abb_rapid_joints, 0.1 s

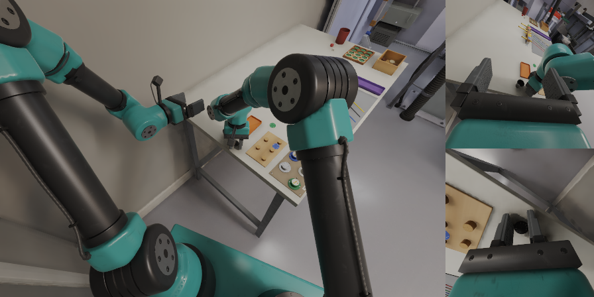R joints -40 64 91 -14 51 34, 522 166 17, -19 -8 -98, -33 94 -1, 28. L joints 34 19 131 116 58 24, 502 335 206, 91 -38 -16, -33 -91 26, 94. Camera 37 27 691, 54 22 -81, 38 -93 0
T_ROB_R: MoveAbsJ [-40.1,63.7,91.4,-14.1,50.6,34.5], vmax, fine, tool0;
T_ROB_R: g_MoveTo 28.0;
T_ROB_L: MoveAbsJ [34.4,19.3,131.3,115.7,57.8,23.7], vmax, fine, tool0;
T_ROB_L: g_MoveTo 94.0;

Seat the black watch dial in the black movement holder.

T_ROB_R: MoveAbsJ [-41.7,61.6,96.2,-22.9,46.8,39.2], vmax, fine, tool0;
T_ROB_R: g_MoveTo 25.2;
